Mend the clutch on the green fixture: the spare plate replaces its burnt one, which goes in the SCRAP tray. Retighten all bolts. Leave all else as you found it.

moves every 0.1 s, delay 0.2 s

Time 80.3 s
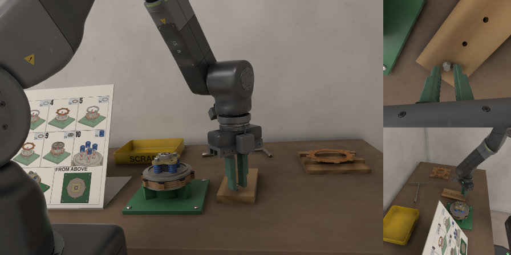C512 R521573409500600500588500547017e481432387

R470464512500513500500
R465467514500515500500
R461473516500517500500
R459479516500518500500
R458487518500519500500
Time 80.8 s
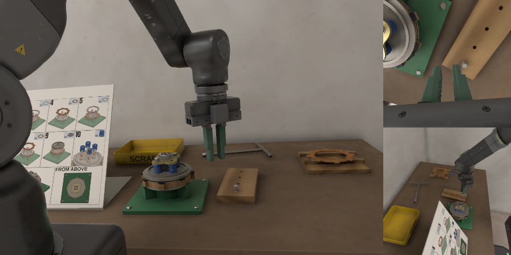C512 R507556415501600500597499526014e464421379

R457495518500519501500
R461500517500518501500
R467502514501515501500
R477504509501510500500
R487505505500506500500
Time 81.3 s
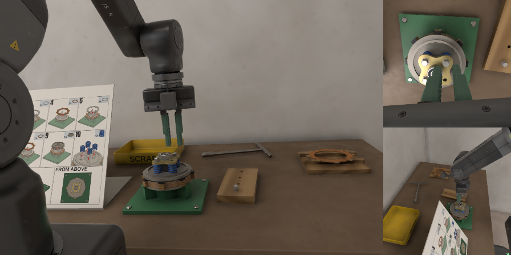C512 R483552425500600500599500489014e452418380

R495503502
hold
hold
hold
hold
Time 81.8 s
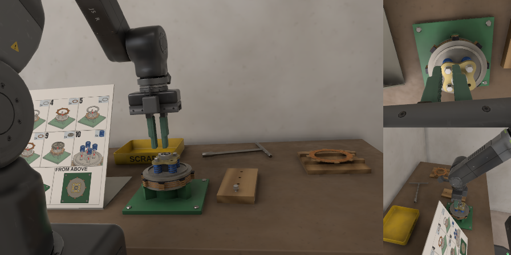C512 R480553426500600500599500484014e450419381

hold
R500500499
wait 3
R499500499500493500500
R499500499500485500500
R498500499500478500500
R498501499500473500500
R498502499500474500500
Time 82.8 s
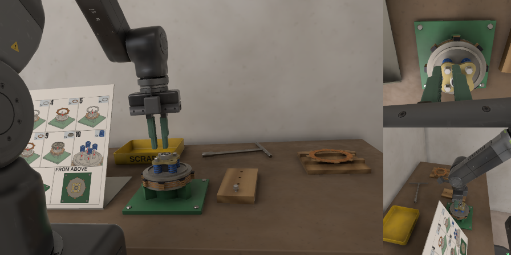C512 R479553426500600500600500504014e450419382

R499503499500479500500
R499506499500488500500
R499509499500496500485
R500507499
R500502499
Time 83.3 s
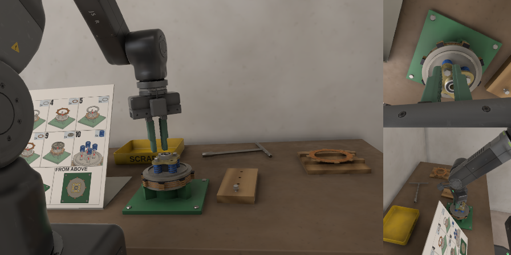C512 R479556426500600500594500535014e451420384

hold
hold
hold
R499499499500497500500
R498499499500481500500
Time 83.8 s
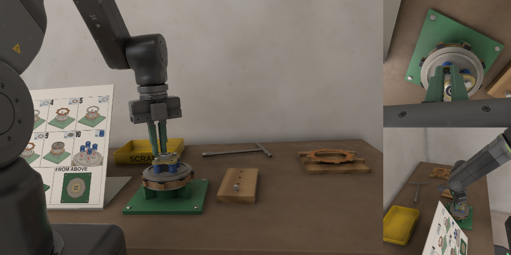C512 R479557426500600500594500535008e451421385

R498499498500463500500
R497499498500453500500
R497499497500449500500
R498499497500448500500
R498499496500451500510
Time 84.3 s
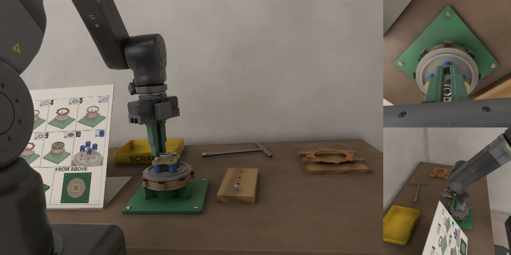C512 R478557425500600500560500580008e450420384

R499499497500470500506
R499499498500490500500
hold
hold
hold
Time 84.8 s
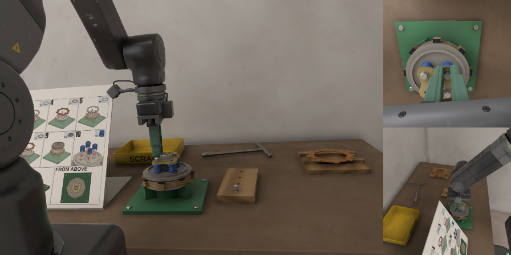C512 R478557424500600500508500600014e450420384

R500499500500504500500
R500500501500524500500
R500501502500546500500
R501501502500556500500
R502501501500553500500
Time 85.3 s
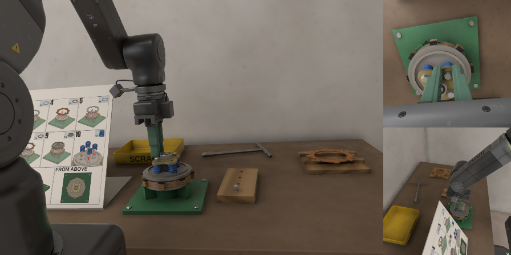C512 R478557425500600500542500591014e450420384

R501501500501533500500
R500500500501512500500
hold
hold
R501499503
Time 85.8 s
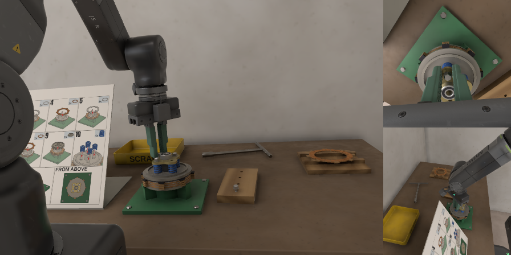C512 R479558426500600500582500558014e451421385

R503499505500499500500
R506499499
R508499493
R503499491
R496499494
